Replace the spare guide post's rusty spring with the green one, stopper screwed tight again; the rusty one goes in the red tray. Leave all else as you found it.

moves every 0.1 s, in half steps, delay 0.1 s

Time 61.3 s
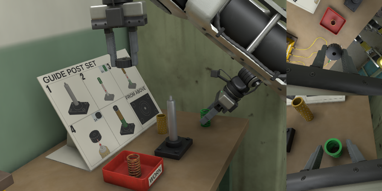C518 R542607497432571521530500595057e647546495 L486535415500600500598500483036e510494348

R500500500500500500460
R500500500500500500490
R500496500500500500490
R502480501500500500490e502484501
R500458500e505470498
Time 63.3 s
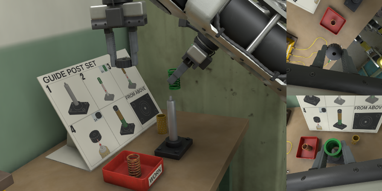C518 R513559461432571520528500596033e612519486 L486535415500600500598500482036e510494348

R495526491
R500522500
hold
hold
hold
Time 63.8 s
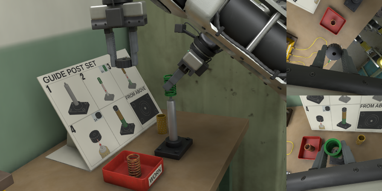C518 R510563457432571520528500596033e609520485 L486535415500600500598500483036e509494348

R499512502
R499524502
R500526500
R503522499
R502526501
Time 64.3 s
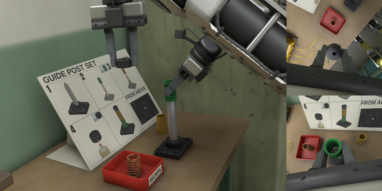C518 R510567458432571520528500596033e608522485 L486535415500600500598500483036e509494348

R500534500
R500550500
R500566500e492530503
R500576500e490534503
R500578500e490540503
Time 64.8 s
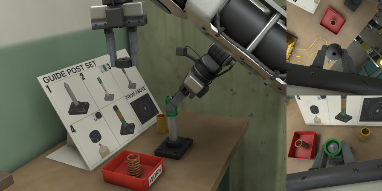C518 R510583458432571520528500596033e606530486 L486535415500600500598500483036e510494348

R500574500e492542503
R500564500e491540501
R500546500e494526500
R500530500
R501514498
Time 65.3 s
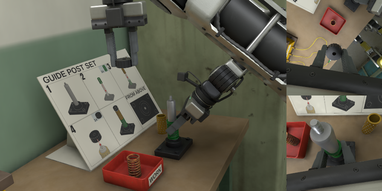C518 R510598458432571520528500596033e604539486 L486535415500600500598500483036e510494348

hold
hold
hold
R500502500498500499525
hold
hold
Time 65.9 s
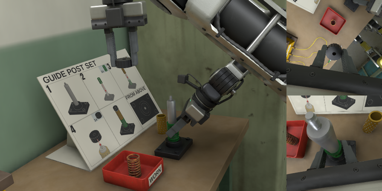C518 R510598457432571519528500596053e604539487 L486535415500600500598500483036e510494348

hold
R507490499
R521476496
R540460493
R558446489
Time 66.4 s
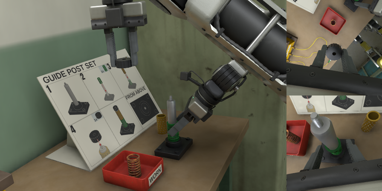C518 R513595457432571519528500596058e606538487 L486535415500600500598500483036e510494348

R561452510
R555478546500498500500e576482525
R529504577500496500500e570494520
R492516588500496500500
R466522588501496498500
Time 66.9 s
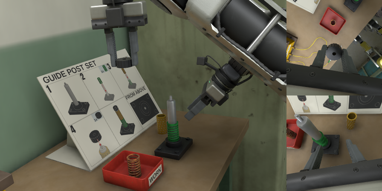C518 R525588467431571518526500597058e622533493 L486535415500600500598500483036e510494348

R457522584501496498500
R462518571500496500500
R472512551e488502497
R483508530e488500497
R493502512e498498499
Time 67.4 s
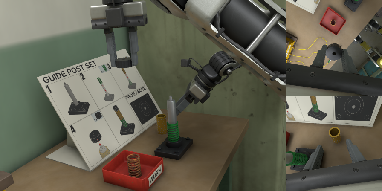C518 R516593486431571516523500597058e622535493 L486535415500600500598500482036e510494348

hold
hold
hold
R483516504
R467534506
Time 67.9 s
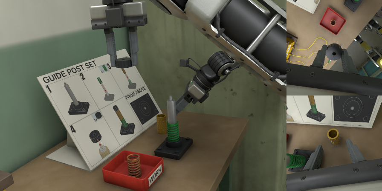C518 R515594487431571516523500597058e621535493 L486535415500600500598500483036e510494348

R458544507
R457544510
R462540508
R469532507
R483516504
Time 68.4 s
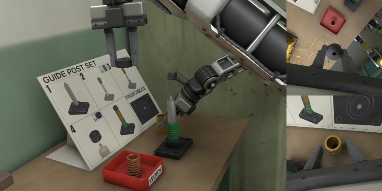C518 R505605489432571516523500597058e611542490 L486535415500600500598500483036e510494348

hold
R500500500
hold
R500500500500500500460
R500500500500500500460
R500500500500500500460
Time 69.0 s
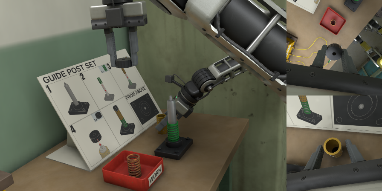C518 R503606489431571516523500597040e609544489 L486535415500600500598500483036e510494348

hold
R500496500
R500480500
R500456500e502470501
R502432496e508454501
R503414493
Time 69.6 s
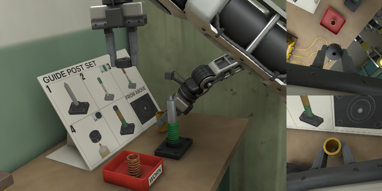C518 R503602489431571516523500597032e609541489 L486535415500600500598500482036e510494348

R504406480
R507406468
R509412456500502500500
R512416449
R513420443500502500500e503448486
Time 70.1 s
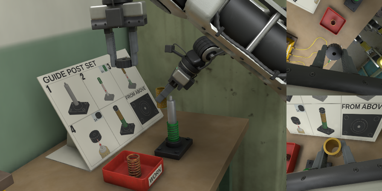C518 R505578483432571517524500597032e612528489 L486535415500600500598500483036e509494348

R513424436500504500500
R516432429
R517442427500502500500
R515468433500502500500
R511494446500502500500
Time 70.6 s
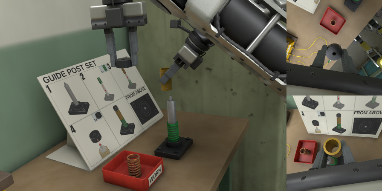C518 R509559465432571519526500596032e612516484 L486535415500600500598500483036e510494348

R506516470
R502524490
R501520498
hold
hold
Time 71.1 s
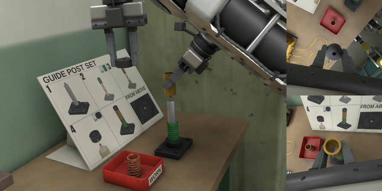C518 R510562457432571519527500596032e609515483 L486535415500600500598500482036e510494348

hold
R501512503
R502526501e497506501
R502528501e497506501
R501522498
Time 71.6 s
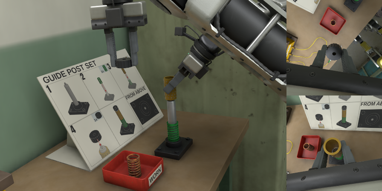C518 R510566458432571519527500596032e609516483 L486535415500600500598500483036e510494348

R500530500
R500544500
R500556500
R501562498
R501552498e490522503
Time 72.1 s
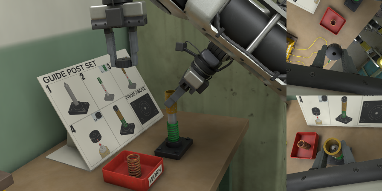C518 R510577458432571519527500596032e607521484 L486535415500600500598500483036e510494348

R500534500
R502516501
hold
hold
hold
R500500500500500500526
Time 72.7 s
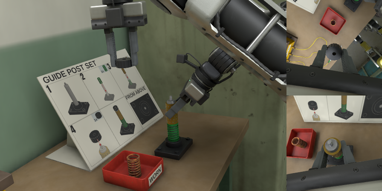C518 R510583458432571519527500596032e606525485 L486535415500600500598500483036e510494348

hold
hold
hold
R508492497 L505504509500502500500
R522478494 L516514524500504500500
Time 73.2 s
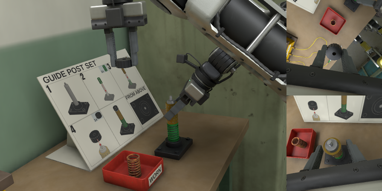C518 R510583458432571519527500596058e606525485 L486535415500600500598500482036e510494348

R540460493 L530524547500508500500
R558446489 L542534567500512500500
R573456502 L549542576500514500500e512508561
R579484528e582490523 L552546580500514500500e516510567
R580512548e593508527 L553544582500516500500e517516570
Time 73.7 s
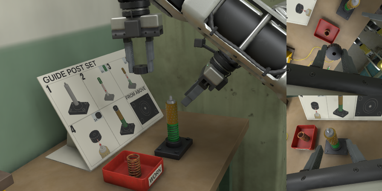C518 R525573457432571519527500596058e617520488 L496544430500600499596500473036e511496359

R575524554e594522523 L552546584502516501500e520522573
R562524549e582526516 L550546583502514501500e524528574
R546518536e561520510 L551546581501514498500e528534574
R528512520 L544546568500512500500
R511506509 L529552546502508501500
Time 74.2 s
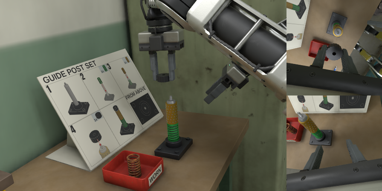C518 R541578469432571519527500596058e639524493 L510557453501600499592499460036e517502379

L514550523502504501500
L506544507
L501530503
L500514500
hold
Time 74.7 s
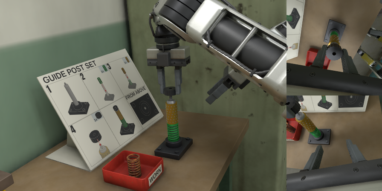C518 R542578469432571519527500596058e641525493 L513568458500600500590500457036e518508386

hold
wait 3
L498502499
L498506499
L498508499
L500508500
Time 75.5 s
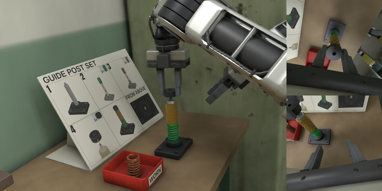C518 R542578469432571519527500596058e641525493 L513569457500600500590500457036e518509385

L500508500
L500510500
L500510500
L500508500
hold
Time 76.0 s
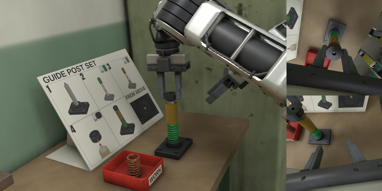C518 R542578469432571519527500596058e641525493 L513571457500600500590500457036e517510386

hold
L498504499500548500500e498502499
L498504499500594500500
L498504499500612500500
L497504501500612500500e489514500
L497504501500612500500
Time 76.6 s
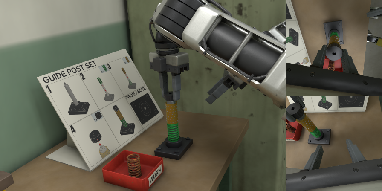C518 R542578469432571519527500596058e641525493 L513571457500600500555500417036e515511385

L497504501500614500500
L497504501500614500500e492514499
L497504501500612500500
L497504501500612500500
L497504501500614500500e493514501
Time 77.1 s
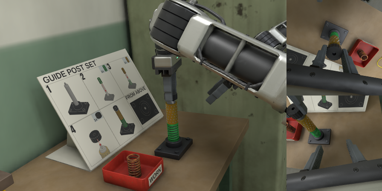C518 R542578469432571519527500596058e641525493 L513571457500600500456500410036e513515385

L497504501500614500500
L498504504500614500500
L498504504500614500500e496512500
L498504504500612500500
L498504504500612500500
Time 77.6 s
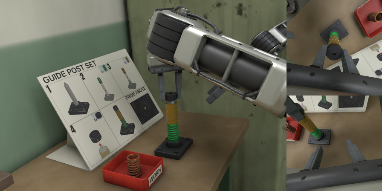C518 R542578469432571519527500596058e641525493 L513571457500600500400500493036e511518385

L499504502500614500500e497510503
L499504502500614500500
L499504502500614500500
L501504503500614500500e498510504
L501504503500614500500
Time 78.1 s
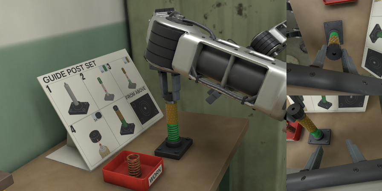C518 R542578469432571519527500596058e641525493 L512571457500600500444500583036e510522385

L501504503500614500500
L501504503500612500500e498508499
L501504503500612500500
L500504500500614500500
L500504500500614500500e497508501
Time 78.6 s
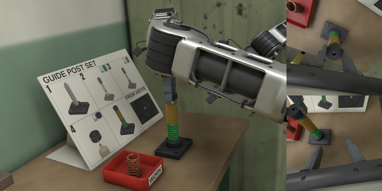C518 R542578469432571519527500596058e641525493 L512571457500600500552500585036e509525385

L500504500500606500500
L500504500500568500500
hold
hold
hold
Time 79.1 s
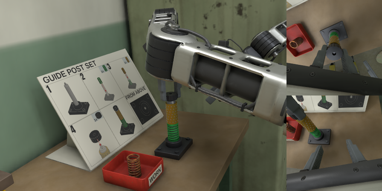C518 R542578469432571519527500596058e641525493 L513571457500600500592500540036e509525386

L500500500
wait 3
L500502500500456500510
L500502500500410500508
L500502500500390500500e501492498
L500498500500388500500
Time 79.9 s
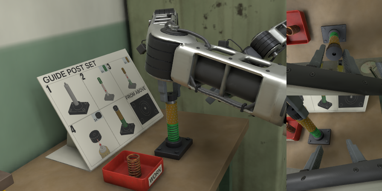C518 R542578469432571519527500596058e641525493 L512572457500600500567500574044e509526386

L500498500500390500500
L500500500500390500500e503490499
L500500500500390500500
L500500500500390500500
L500500500500388500500e504490500
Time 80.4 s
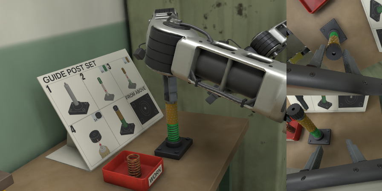C518 R542578469432571519527500596058e641525493 L512572457500600500470500595044e509523385

L500500500500388500500
L500500500500390500500
L500500500500390500500e504488500
L500500500500390500500
L502498501500390500500
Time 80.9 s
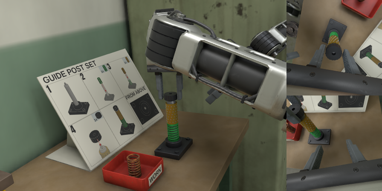C518 R542578469432571519527500596058e641525493 L512572457500600500403500523044e510521385

L500500500500390500500e506488500
L500500500500388500500
L500500500500388500500e505488498
L500500500501390498500
L500500500500390500500e507486499
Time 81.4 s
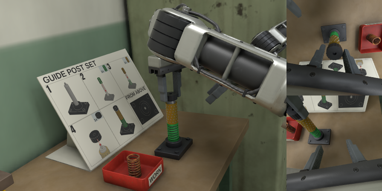C518 R542578469432571519527500596058e641525493 L513572457500600500431500428044e512518385

L498500499500390500500
L500500500500390500500
L500500500500390500500e509484499
L500500500500390500500
L500498500500390500500
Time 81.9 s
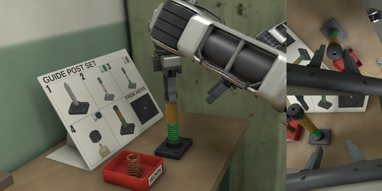C518 R542578469432571519527500596058e641525493 L512572457500600500526500403044e513514385

L500500500500388500500e511486500
L500500500500396500500
L500500500500436500500
L500500500500478500500
hold
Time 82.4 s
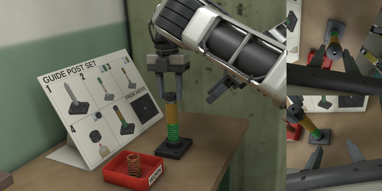C518 R542578469432571519527500596058e641525493 L512572457500600500588499452044e516511385

L500500500500500500500
hold
L500500500500508500460
L500500500500546500460
L497500501502588501464e493508497
L497500501502608501500
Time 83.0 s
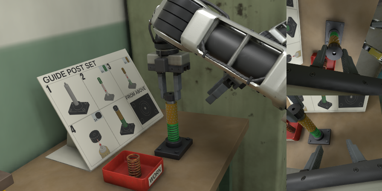C518 R542578469432571519527500596058e641525493 L513572457501600499575499433036e515512385

L497500501500612500500
L497500501500612500500e492512499
L497500501500612500500
L497502501500612500500
L497502501500612500500e496510500
